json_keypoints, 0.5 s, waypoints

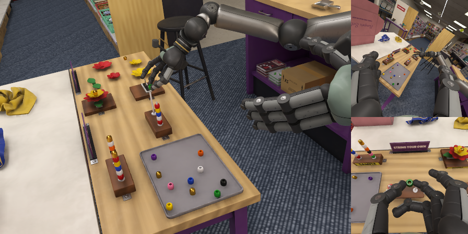R 798 -390 161, 69 31 -66, 43 -90 3, 13, tips 0 -16 145, 23 49 147, 0 15 148, -23 -22 98. L 475 171 433, 70 -70 -15, -60 -69 41, 126, tips 0 76 145, 23 -74 147, 0 -74 147, -23 -74 147. Base. Camera 571 630 668, 14 -84 -53, -99 -8 -12
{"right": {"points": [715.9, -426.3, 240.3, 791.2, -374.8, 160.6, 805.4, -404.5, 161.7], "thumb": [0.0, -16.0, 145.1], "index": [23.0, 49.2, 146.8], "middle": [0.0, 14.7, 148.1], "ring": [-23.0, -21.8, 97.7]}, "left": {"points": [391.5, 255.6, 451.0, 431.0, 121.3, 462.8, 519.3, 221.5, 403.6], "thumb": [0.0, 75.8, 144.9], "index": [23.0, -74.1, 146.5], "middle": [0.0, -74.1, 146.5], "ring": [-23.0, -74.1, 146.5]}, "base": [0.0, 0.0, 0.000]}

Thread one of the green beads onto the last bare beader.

{"right": {"points": [734.3, -439.8, 244.9, 813.1, -395.5, 165.3, 821.5, -413.7, 166.0], "thumb": [0.0, -11.6, 143.6], "index": [23.0, 49.3, 146.7], "middle": [0.0, 9.3, 146.4], "ring": [-23.0, -21.7, 97.5]}, "left": {"points": [391.6, 256.1, 450.7, 430.9, 121.7, 462.6, 519.3, 221.8, 403.4]}, "base": [0.1, 0.2, 0.000]}
